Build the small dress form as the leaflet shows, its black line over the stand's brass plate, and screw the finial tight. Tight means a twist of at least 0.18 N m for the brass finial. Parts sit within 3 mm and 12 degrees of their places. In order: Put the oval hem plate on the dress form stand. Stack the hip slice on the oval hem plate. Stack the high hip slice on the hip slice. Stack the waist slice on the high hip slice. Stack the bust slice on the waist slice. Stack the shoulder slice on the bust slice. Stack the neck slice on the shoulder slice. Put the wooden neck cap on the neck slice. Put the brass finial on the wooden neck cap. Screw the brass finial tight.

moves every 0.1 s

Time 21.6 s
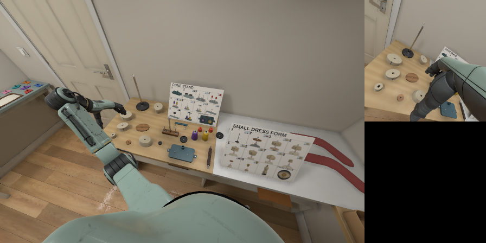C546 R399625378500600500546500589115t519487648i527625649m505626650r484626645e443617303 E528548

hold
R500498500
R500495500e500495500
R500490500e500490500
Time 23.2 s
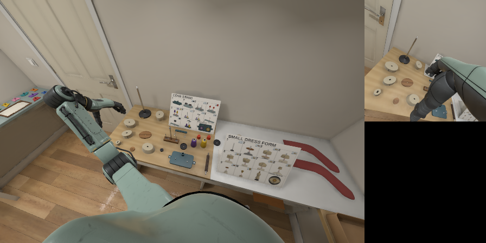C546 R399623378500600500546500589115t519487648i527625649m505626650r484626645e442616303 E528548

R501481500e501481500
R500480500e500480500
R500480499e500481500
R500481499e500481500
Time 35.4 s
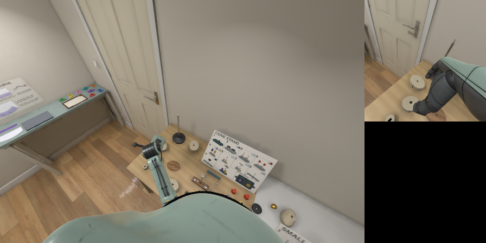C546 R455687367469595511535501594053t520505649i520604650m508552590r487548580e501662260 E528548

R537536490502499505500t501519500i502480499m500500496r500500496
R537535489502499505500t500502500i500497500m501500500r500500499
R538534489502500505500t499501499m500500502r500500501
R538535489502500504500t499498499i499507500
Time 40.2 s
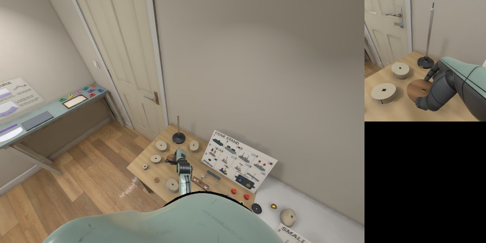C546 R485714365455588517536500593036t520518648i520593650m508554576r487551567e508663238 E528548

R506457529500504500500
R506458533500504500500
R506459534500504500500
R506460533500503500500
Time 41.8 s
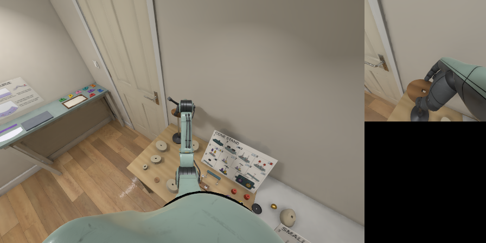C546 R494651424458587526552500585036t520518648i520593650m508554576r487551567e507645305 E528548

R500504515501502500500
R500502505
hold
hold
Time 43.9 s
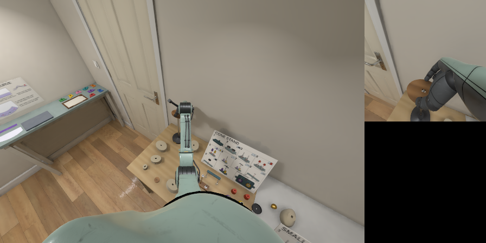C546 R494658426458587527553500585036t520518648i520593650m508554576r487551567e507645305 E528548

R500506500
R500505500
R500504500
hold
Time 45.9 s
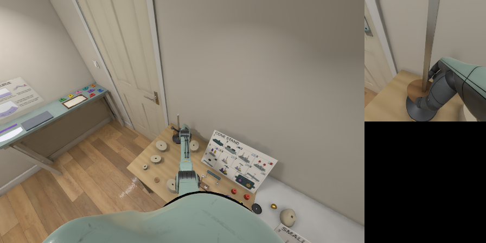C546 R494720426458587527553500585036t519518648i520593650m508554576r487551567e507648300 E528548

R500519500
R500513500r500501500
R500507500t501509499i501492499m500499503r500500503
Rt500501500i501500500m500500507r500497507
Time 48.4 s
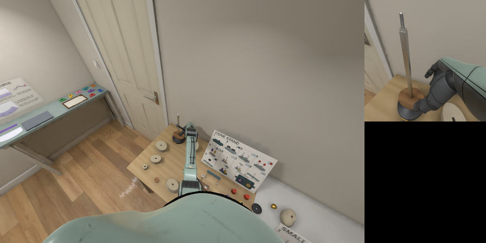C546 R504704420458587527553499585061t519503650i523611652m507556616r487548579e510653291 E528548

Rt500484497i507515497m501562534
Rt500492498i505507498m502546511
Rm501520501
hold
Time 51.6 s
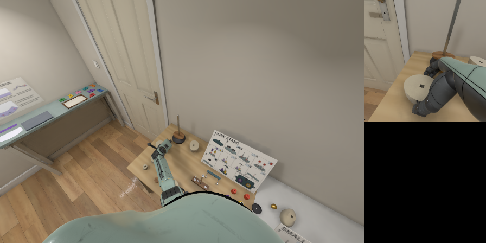C546 R456736401462586535567500574089t520503648i530611650m508612650r487548579e492655283 E528548

Rt499506500i500490500m500489500
Rt499503501i500502500m500501500
Rt500506501i500503500m500502500r500500498
Rt500511500i500501500m500501499r500500496
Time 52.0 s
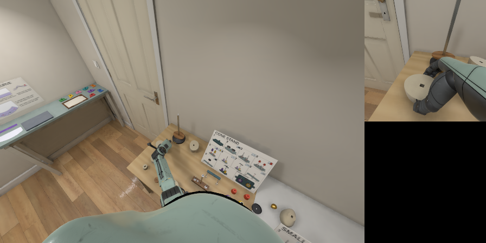C546 R456736401462586535567500574082t520506649i530608650m508607650r487548579e492655283 E528548

Rt500512500i500497500m500498500
Rt500511499i500494500m500495500r500500497
R500499501t499511499i500493500m500494500r500500497
R500494501i500493500r500500497
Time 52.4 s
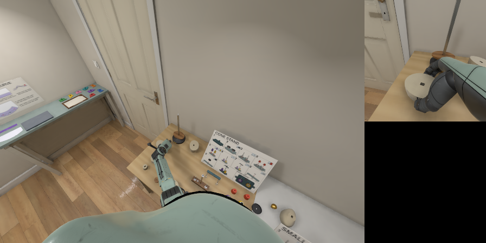C546 R456736401462586535567500574075t520512649i531606650m508605650r487549574e492655283 E528548

R500487501t500511499i500492500m500494499r500500497
R500477500m500494499r500501497
R500471499r500501497
R500480499
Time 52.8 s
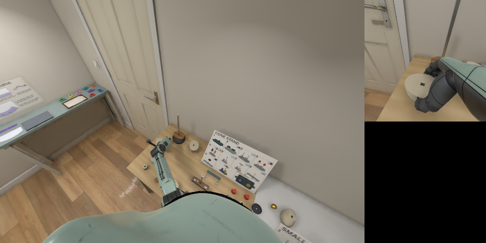C546 R456726401462586535567500574072t519513648i531605650m508604649r487549570e494657280 E528548

Rt502510500i499495500r500501498
hold
Rt502508500m500496500r500501498
R501497500r499502499
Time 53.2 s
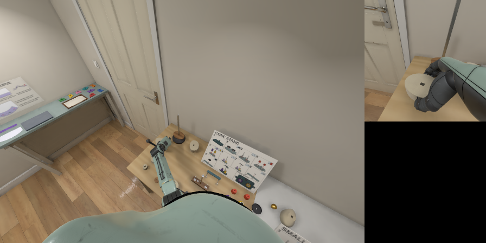C546 R456726401462586535567500574072t521513649i530605650m508604649r487551568e494657279 E528548

R502481501t500507500m500497500
R504465502i500496500
R509455503
R513451505t501508500
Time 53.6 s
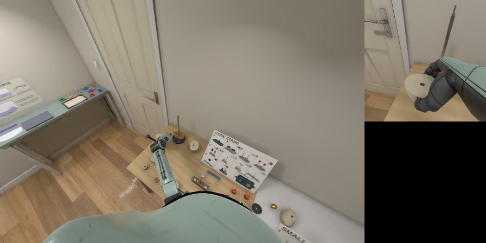C546 R460710402462586535567500574072t520512649i530605650m508604650r486552568e495658277 E528548

R516450507500499500500t501509500i500495500
R519451508t501511499i500494500m500495499
R521452508499499500500i500493500
R522451508500498501500t501512499
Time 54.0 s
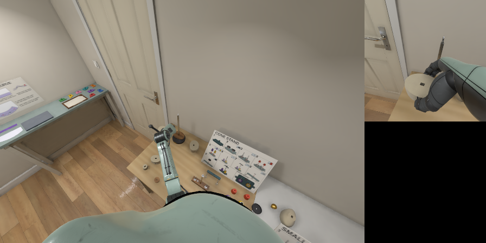C546 R468688405461586534566500575072t520513649i531604650m508603649r486552568e497658279 E528548

R523451506500497501500
R523452505500497500500t501509500i499495500m499496500
R523452505500497500500t501508500
R524452506500497500500t501507500m500497500
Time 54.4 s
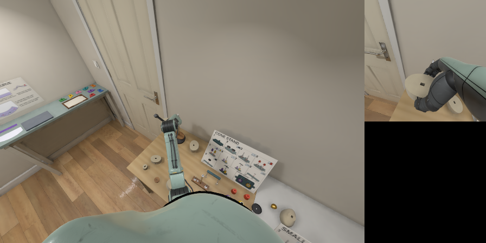C546 R478667407459585532563500578072t520513649i530604650m508603649r486552568e500656285 E528548

R525455510499497500500i500496500
R526458517500496500500
R526466527500495500500t500508500
R525475533500495500500
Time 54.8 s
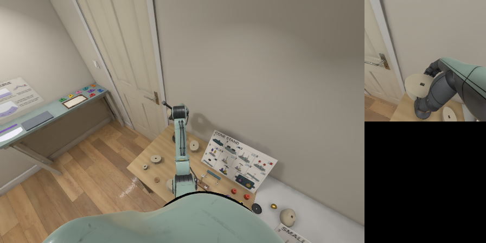C546 R489651417457586529557501582072t520512649i530604650m508603649r486552568e504650297 E528548

R522489531500496500500t500509499i500495500m500496500
R516502524501497500500t501510499
R508505513501498500500t501511499i500494500
Rt501510500
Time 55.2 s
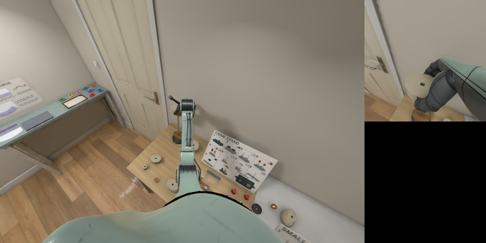C546 R495650425456586527553501585072t520513649i531604650m508603650r486552568e507645306 E528548

Rt501509500i500495500
Rt501508500
Rm500497500
Rt501508500
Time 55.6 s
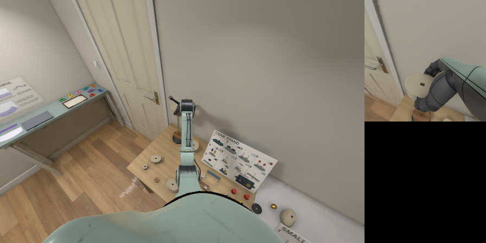C546 R495650425456585528554500584072t520512649i531604650m508603650r486552568e507645306 E528548

R500501500
R500503500500500499500
R500506500
R500509500t501510499m500496499
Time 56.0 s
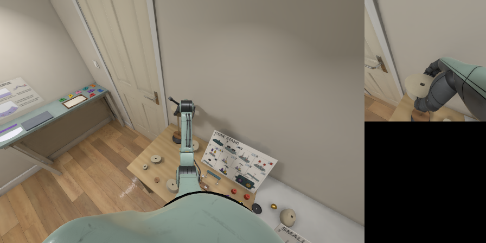C546 R495652425457586528554500584072t520512649i531604650m508603650r486552568e507645305 E528548

R501512500500499500500
R501513500
R500512499500500500500
R500511499
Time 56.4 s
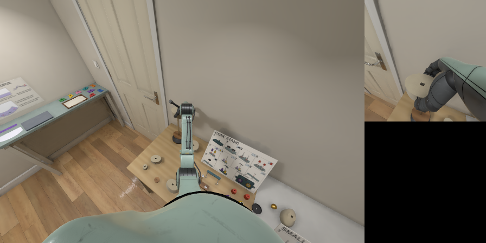C546 R495658425457586527553500585072t521513649i531604650m508603649r486552568e507646303 E528548

R500508500t501508500
R500503500t501507500i499496500m500497500
hold
Rr501499501
hold
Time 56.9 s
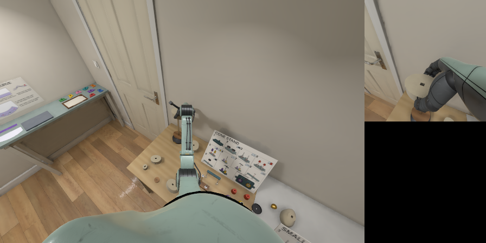C546 R495660425457586527553500585072t521512649i530604650m508603650r486552568e507647303 E528548

R500508500
R500522500
R500536500t500509500r500500499
R501545500
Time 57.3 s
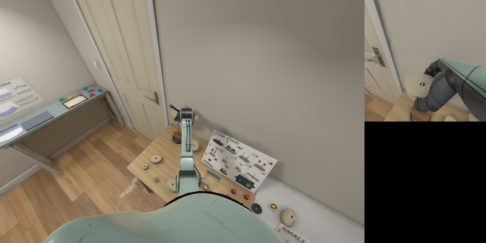C546 R495668425457586527553500585072t521512649i530604650m508603650r487551569e507648300 E528548

R500549500
R500550500t501510500
R501550500t501511499i500495500m499496499
R501550500
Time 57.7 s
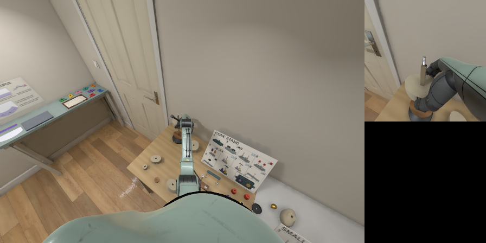C546 R495690425456586527553500585072t521512649i530604650m508603650r487551568e508651296 E528548

R500550500
R500549500t500510500m500497500
R501544500t500508500i500496500
R501536500m500498500
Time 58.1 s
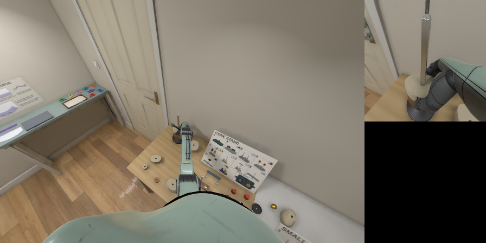C546 R495712425456586527553500585072t520512649i530604650m508603649r487551568e508650297 E528548

R501528500t501507500i500497500
R500519500
R500512499t500504500i500498500m500499500
Rt500501500i500499500m500499500
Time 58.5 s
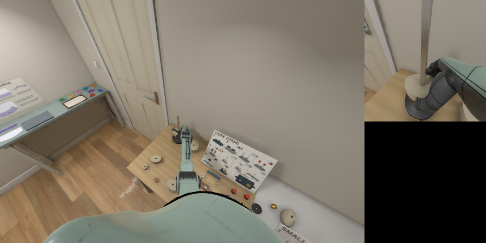C546 R495721425456586527553500585073t520512649i530604650m508603649r487551568e508649300 E528548

Rt500499500i500501500m500501500
hold
Rt500499500i500501500m500501500
Ri500501500m500501500
Rt500495500i500505500m500505500r500500501
Rt499490500i500509500m500509500r500498506
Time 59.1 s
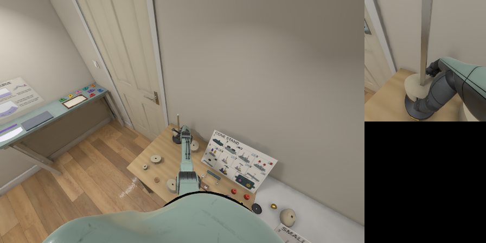C546 R495721425457586527553500585079t520508649i530607650m508606649r487551568e508649300 E528548

Ri500506500m500507500r500497508
Rt499496500i500501500m500502500r500498508
Rr500499506
Rr500500503
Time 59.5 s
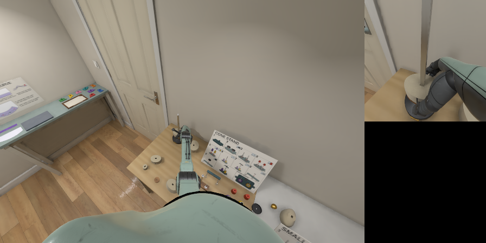C546 R495721425457586527553500585092t519500649i530612650m508611650r487548577e508649300 E528548

Rr500500503
R500501500r500500503
hold
hold
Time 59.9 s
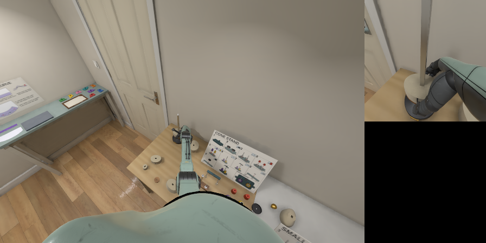C546 R495721425457586527553500585091t519501649i530612650m508611650r487548580e507649300 E528548

Rr500501502
R504493498t500498500i500502500m500503500
R511479493
R515469486500497500500t500497500i500503500m500504500r500500499
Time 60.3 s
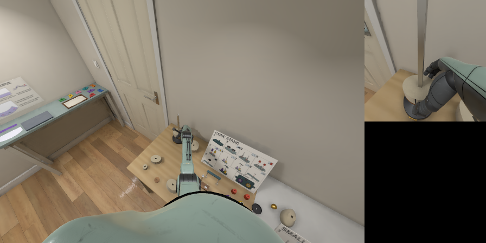C546 R497717423457586527553500585094t519499649i531613650m508613650r487549582e509651296 E528548

R515466477500493500500t500496500i500503500m500503500
R510474471500489499500i500503500m500503500
R502488468500485499500t500496500i500504500m500504500
R496499467500483499500
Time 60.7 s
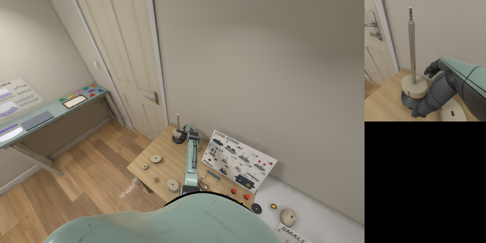C546 R501707412455587521540499592103t519495649i531617650m508617650r487549580e511656285 E528548

R493504468500482500500t500495499i500505500m500505500
R492505469500481500500t500498500i500502500m500503500
R491506470500481500500t500497499i500503500m500503500
R490508472499482500500t500499500
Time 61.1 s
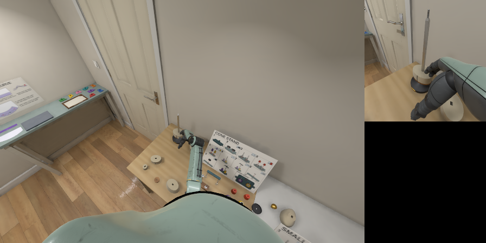C546 R498709397452587508513498599111t519491648i531621650m508621650r487549580e512659277 E528548

R488510474499482500500
R487511476499482500500
R487513477499482500500
R486514477499481500500
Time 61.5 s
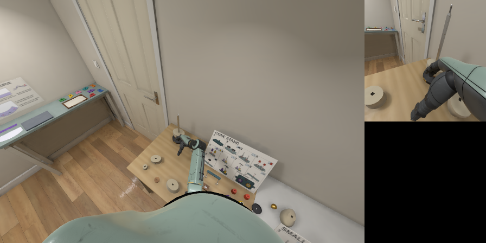C546 R492714385453588495487499599113t519490648i531623650m508622650r487549580e513659275 E528548

R487514478499482500500
R488514480499482500500
R488513481500482500500
R490511481500482500500
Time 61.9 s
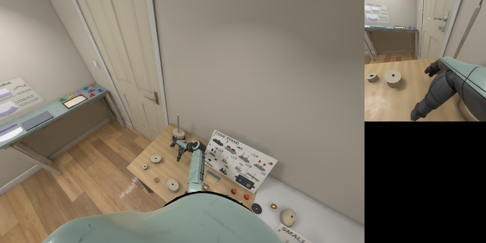C546 R487719377456588483463500593113t519490648i531623650m508622650r487549580e513659276 E528548

R491509480499482500500
R493506480499482500500
R494504480500482500500
R496502480500483500500
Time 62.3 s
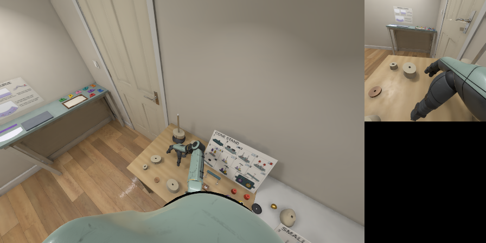C546 R484723366464588470436500577113t519490648i531623650m508622650r487549580e513658279 E528548

R497500480500483500500
R497498480500482500500
R498497480499482499500
R499496479499482499500
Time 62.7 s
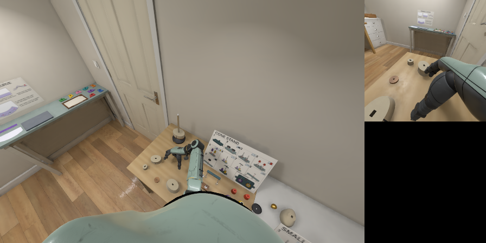C546 R483723357473589462418500557113t519490648i531623650m508622650r487549580e513657281 E528548

R499495479499482500500
R500495479499483500500
R500496478500483500500
R500497477500482500500
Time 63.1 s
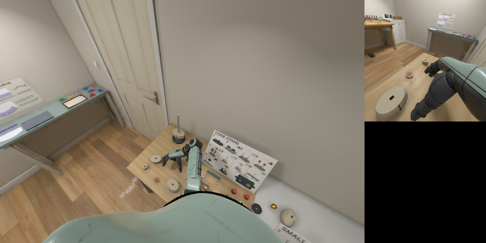C546 R483721347485589457406500534113t519490648i531623650m508622650r487549580e512657281 E528548

R500497477499482500500
R500499476499482500500
R501502475499483500500
R501507476499485500500
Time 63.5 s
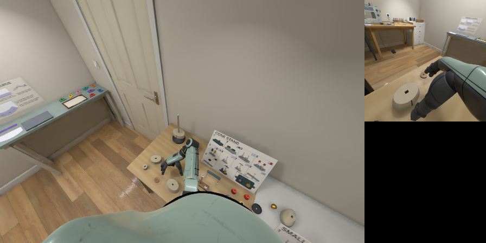C546 R484720336497589454400500507113t519490648i531623650m508622650r487549580e511658280 E528548

R501514479499488500500
R501515485499493500500
hold
R500501499
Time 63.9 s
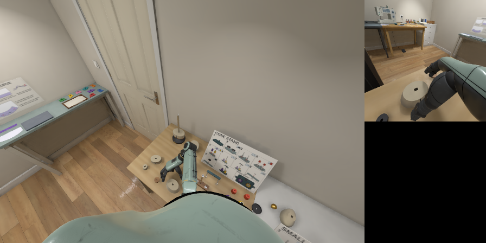C546 R485725329502589454400500495113t519490648i531623650m508622650r487549580e510658279 E528548

R500500500
hold
R500508496
R499522488
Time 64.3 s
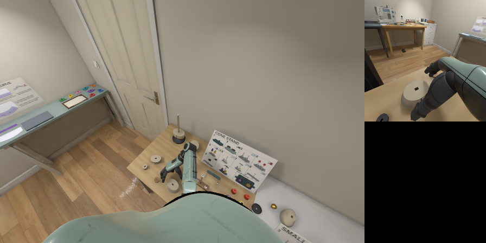C546 R485728328502588453400500495113t519490648i531623650m508622650r487549580e510658278 E528548

R499529484
R500525486501500500500
R500516491
R500507496
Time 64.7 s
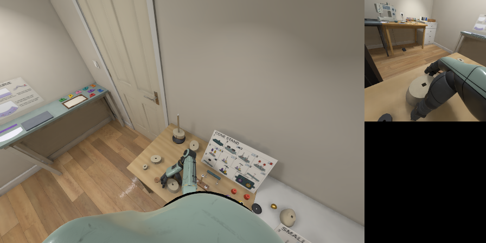C546 R484737323502589454400500495113t519490648i531623650m508622650r487549580e509659275 E528548

hold
hold
Rt500505500i500496500m500496500
Rt500508500i500492500m500492500
Rt500510500i500490500m500489500
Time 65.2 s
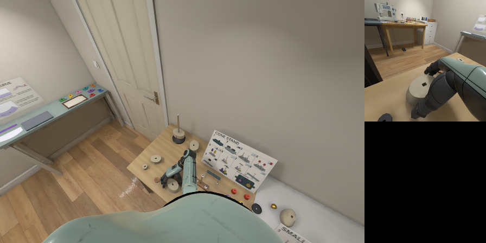C546 R485737323502589454400500495104t519495649i531618650m508619649r487549580e510660275 E528548

Rt500510500i500490500m500488500
Rt500511500i500490500m500489500
Rt500506500i500495500m500495500
Rt500501500i500495500m500501500
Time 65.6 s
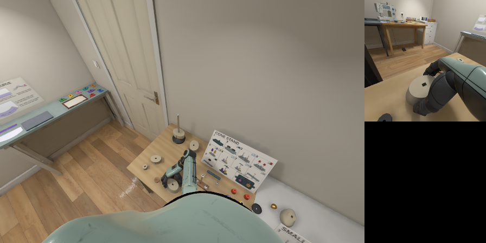C546 R485737323502589454400500495085t519503648i530605650m509611649r487549580e509660275 E528548

Rt500504500i500499500m500498500r500500499
Rt500509500i500498500m500495500r500500497
Rt501513500i500497500m499493500r500500496
R500497500m499492500
R500492500t500513500i500495500m499490500r500500496
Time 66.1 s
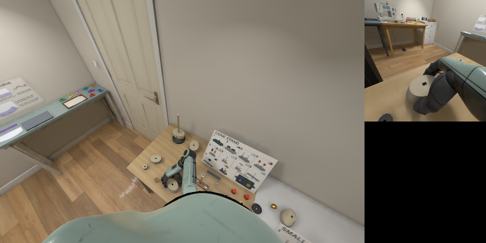C546 R485737323502589454400500495081t520507648i531603650m508610650r487549576e510660275 E528548

R500483500i500495500m500489500
R500473500r500500497
R500475500t499513500r500500497
R500488500
